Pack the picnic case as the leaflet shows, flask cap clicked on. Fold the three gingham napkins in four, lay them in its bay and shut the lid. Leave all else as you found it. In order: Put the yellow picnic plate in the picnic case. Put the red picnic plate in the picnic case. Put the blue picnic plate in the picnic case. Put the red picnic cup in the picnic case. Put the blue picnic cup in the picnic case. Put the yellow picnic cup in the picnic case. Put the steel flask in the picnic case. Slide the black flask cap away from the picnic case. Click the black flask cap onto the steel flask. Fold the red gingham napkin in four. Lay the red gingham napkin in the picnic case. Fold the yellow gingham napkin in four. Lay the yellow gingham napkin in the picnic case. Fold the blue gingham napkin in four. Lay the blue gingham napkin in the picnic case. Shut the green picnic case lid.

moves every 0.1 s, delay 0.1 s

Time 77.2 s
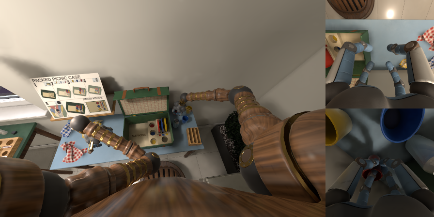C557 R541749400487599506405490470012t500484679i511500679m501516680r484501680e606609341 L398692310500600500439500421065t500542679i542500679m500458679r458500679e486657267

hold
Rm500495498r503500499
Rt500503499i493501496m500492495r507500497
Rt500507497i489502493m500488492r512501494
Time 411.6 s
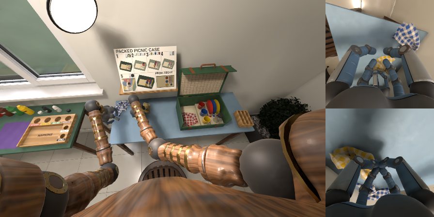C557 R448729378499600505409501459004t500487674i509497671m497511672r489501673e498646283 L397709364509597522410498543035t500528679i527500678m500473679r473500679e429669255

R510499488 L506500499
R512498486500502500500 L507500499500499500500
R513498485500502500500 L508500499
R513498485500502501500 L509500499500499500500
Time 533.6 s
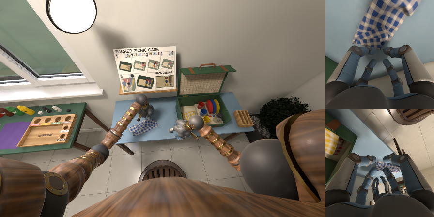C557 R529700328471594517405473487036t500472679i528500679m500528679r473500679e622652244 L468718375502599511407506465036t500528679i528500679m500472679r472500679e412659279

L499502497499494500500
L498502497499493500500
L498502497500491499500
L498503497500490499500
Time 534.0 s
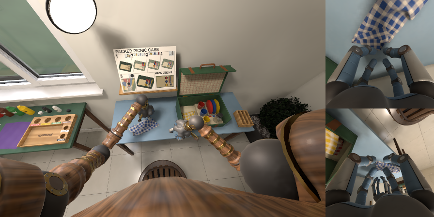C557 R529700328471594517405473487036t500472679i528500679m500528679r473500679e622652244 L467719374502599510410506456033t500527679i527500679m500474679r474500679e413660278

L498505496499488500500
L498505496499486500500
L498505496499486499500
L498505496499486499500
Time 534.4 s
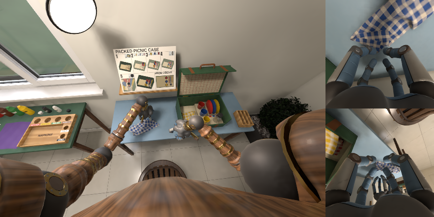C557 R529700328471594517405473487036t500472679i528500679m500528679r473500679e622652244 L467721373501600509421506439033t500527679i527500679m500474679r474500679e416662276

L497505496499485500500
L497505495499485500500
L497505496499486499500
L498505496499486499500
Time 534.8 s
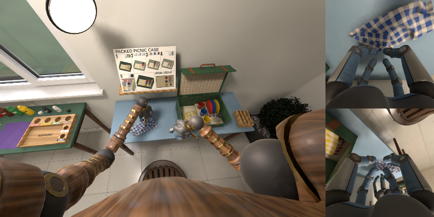C557 R529700328471594517405473487036t500472679i528500679m500528679r473500679e622652244 L466724371500600507437505423033t500527679i527500679m500474679r474500679e419663273

L497505496499486500500e502501500
L498505495499486500500
L497504496499486499500
L498505496499486499500
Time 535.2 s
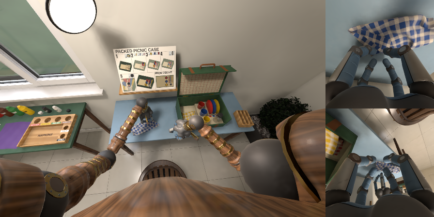C557 R529700328471594517405473487036t500472679i528500679m500528679r473500679e622652244 L465726370499600505453504412033t500527679i527500679m500474679r474500679e421664272

L497505496499486500500
L497505495499485500500
L497505496499485499500
L498506496499486499500
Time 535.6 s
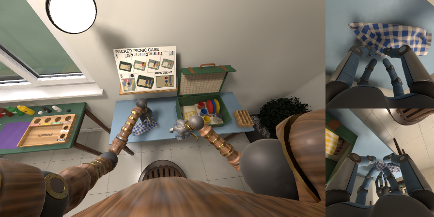C557 R529700328471594517405473487036t500472679i528500679m500528679r473500679e622652244 L464729368499600503477503403033t500527679i527500679m500474679r474500679e424665270

L498509496499488499500
L498514496499490500500
L498517497499492500500
L498518497499493500500
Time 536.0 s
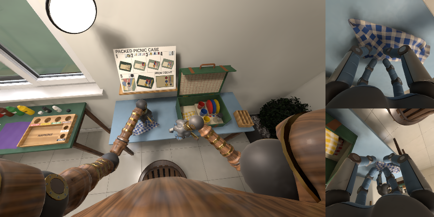C557 R529700328471594517405473487036t500472679i528500679m500528679r473500679e622652244 L463733367500600501493501400033t500527679i527500679m500474679r474500679e426666269

L498515497499495500500
L499510498500497500500
L499505499
hold
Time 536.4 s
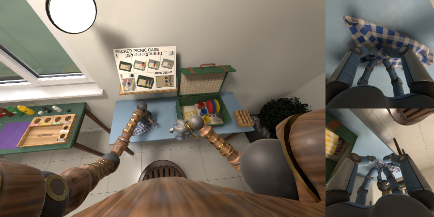C557 R529700328471594517405473487036t500472679i528500679m500528679r473500679e622652244 L463740366500600500501500400033t500527679i527500679m500474679r474500679e427666269

L499499499
hold
hold
L499500499
L499501499
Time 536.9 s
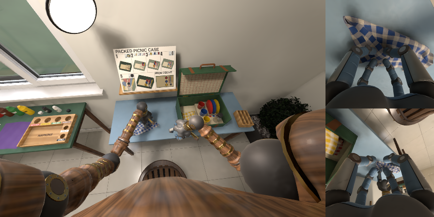C557 R529700328471594517405473487036t500472679i528500679m500528679r473500679e622652244 L463740366500600500501500400033t500527679i527500679m500474679r474500679e427666268

L500502499
L500502499
L499502499
L499502499
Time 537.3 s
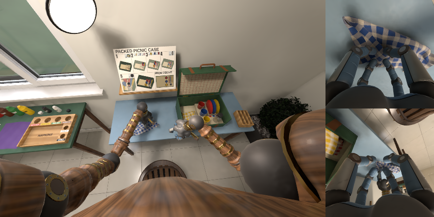C557 R529700328471594517405473487036t500472679i528500679m500528679r473500679e622652244 L463741366500600500501500400033t500527679i526500679m500474679r474500679e427666268

hold
L499501499t500498500i498500500m500502500r502500500
Lt500495498i493500497m500506498r507500497
Lt500491496i487500494m500512495r513500494
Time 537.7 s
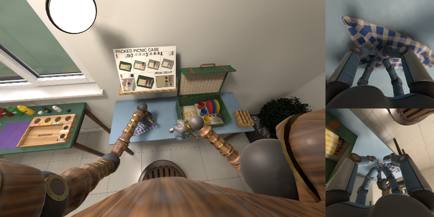C557 R529700328471594517405473487036t500472679i528500679m500528679r473500679e622652244 L463742366500600500501500400033t500527679i526500679m500474679r474500679e427666268

L499501499t500490495i485500493m500514493r514500493
L500501499t500495497i492500496m500507496r507500496
Lt500499500i499500500m500501500r500499500
L499500499t500503502i504500503m500496503r496499503
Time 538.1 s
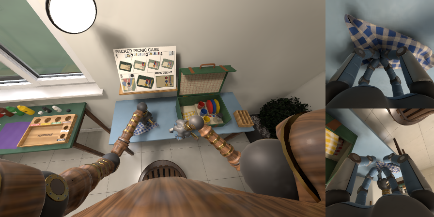C557 R529700328471594517405473487036t500472679i528500679m500528679r473500679e622652244 L463743366499600500501500400011t500516675i513500673m500486673r487501673e427666269

L499501499t500503502i505500503m500495503r495499503
Lt500503502i505500503m500495503r496500503
Li504500502r497500502
L500501499t500503502m500497502r497500502
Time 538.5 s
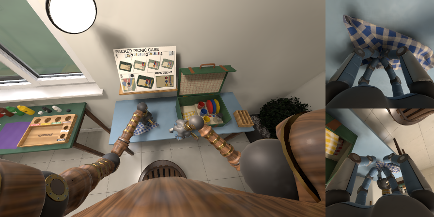C557 R529700328471594517405473487036t500472679i528500679m500528679r473500679e622652244 L463743366499600500501500400017t500519676i517500676m500482676r483500676e427666269

Li503500502r497500502
Lt500501501i501500501m500499501r499500501
Li499500500m500501500r501500500
Lt500499500i497500499m500502499r502500499
L499501499t500494497i491500495m500509495r509500495
Lt500490495i485500492m500515492r515500492
Li488500493r512500493
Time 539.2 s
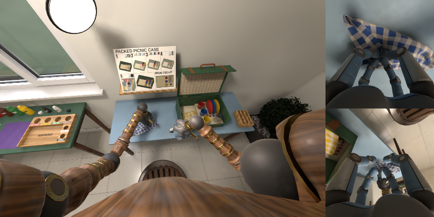C557 R529700328471594517405473487036t500472679i528500679m500528679r473500679e622652244 L463743367499600500501500400013t500517676i514500675m500484675r486500675e427666269

L500500499i491500495m499509495r509499495
Lt500496498i492500496m498507496r507498497
Lt500497499i494500497m498505498r505498498
L500501499t500498499i495500497m498504498r504498498
Lt500498500i496500499m499503499r503498499
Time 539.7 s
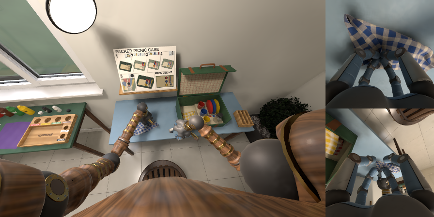C557 R529700328471594517405473487036t500472679i528500679m500528679r473500679e622652244 L463743367499600500501500400007t500514675i512500674m501488674r489501674e427666269

Lt500500501i498500500m499501500r501499500
Lt500499500i497501499m499502499r502499499
Lt500494497i490501495m499509495r509499495
Lt500492495i487501492m499513492r513499492
Lt500485491i478501485m499522486r521499486
L499501499t500482488i473501480m499526481r526499481
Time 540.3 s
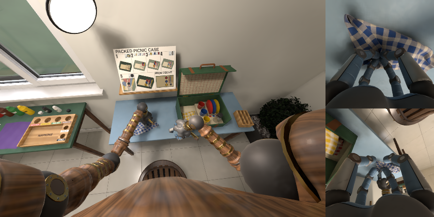C557 R529700328471594517405473487036t500472679i528500679m500528679r473500679e622652244 L463743367499600500501500400005t500513676i512499675m502488674r490502674e427666269

Lt500478484i467501474m498531475r531498476
Lt500477483i466501473m498532474r531498475
Li466501472
Lr531498475
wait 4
L499499499
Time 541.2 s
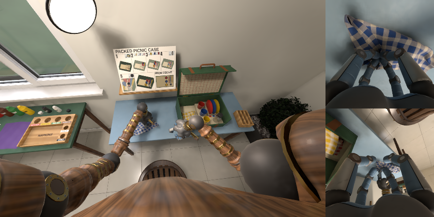C557 R529700328471594517405473487036t500472679i528500679m500528679r473500679e622652244 L463743367500600500501500400003t500512675i511499675m502489674r491502673e427666269

L499497499
L499494499
L500491498
L500489498
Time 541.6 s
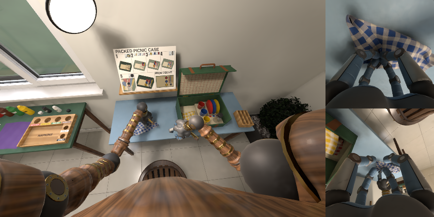C557 R529700328471594517405473487036t500472679i528500679m500528679r473500679e622652244 L463741366500600500501500400003t500512675i511499675m502489674r491502673e427666268

L499488499
L499487500
L499487499
L499487499500500499500
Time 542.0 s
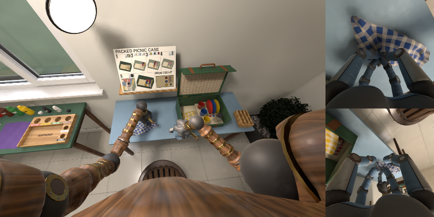C557 R529700328471594517405473487036t500472679i528500679m500528679r473500679e622652244 L463737366500600500501500400003t500512675i511499675m502489674r491502673e427666268

L499487499
L500487499
L500487499
L499489499
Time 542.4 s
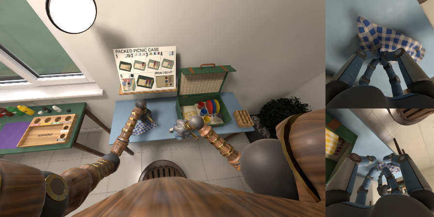C557 R529700328471594517405473487036t500472679i528500679m500528679r473500679e622652244 L463731366500600500501500400003t500512675i511499675m502489674r491502673e427666268

L499491499
L499493499
L499495499
L500497499
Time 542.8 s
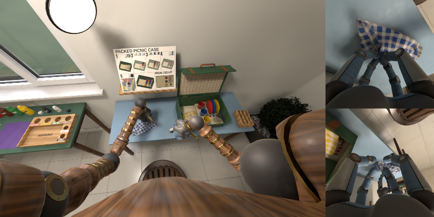C557 R529700328471594517405473487036t500472679i528500679m500528679r473500679e622652244 L463727366500600500501500400003t500512675i511499675m502489674r491502673e427666269

hold
hold
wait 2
L499496499
L498493498501499500500
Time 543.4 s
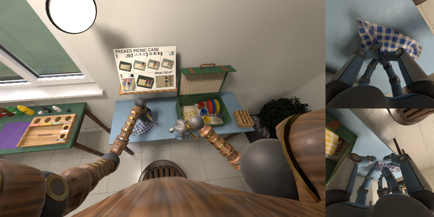C557 R529700328471594517405473487036t500472679i528500679m500528679r473500679e622652244 L463726366500600500501500400003t500512675i511499675m502489674r491502673e427666269

L498490498502499499500
L498487497503499499500
L498482497503499499500
L498480496503499499500
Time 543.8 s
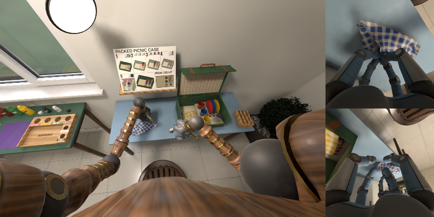C557 R529700328471594517405473487036t500472679i528500679m500528679r473500679e622652244 L462721366502600504503503400003t500512675i511499675m502489674r491502673e428667266

L497477496504499499500
L497474496505499499500
L497473495506499499500
L497472495506498499500
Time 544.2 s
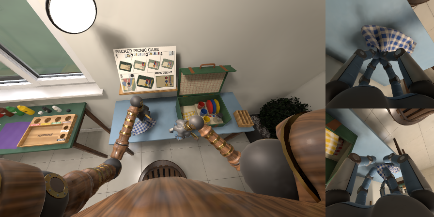C557 R529700328471594517405473487036t500472679i528500679m500528679r473500679e622652244 L461710365504599511504510401003t500512675i511499675m502489674r491502673e430668262

L496473495505498499500
L496473495505498499500
L495473495506498498500
L495474494506499498500
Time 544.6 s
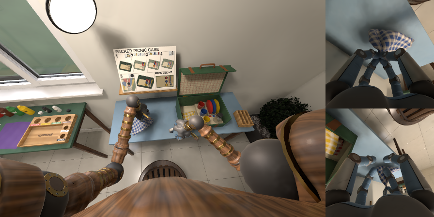C557 R529700328471594517405473487036t500472679i528500679m500528679r473500679e622652244 L460698363505598519508519402003t500511675i511499675m502489674r491502673e434669257

L496476494505499499500
L496479495504498499500
L496483496503498499500
L497486497503499499500
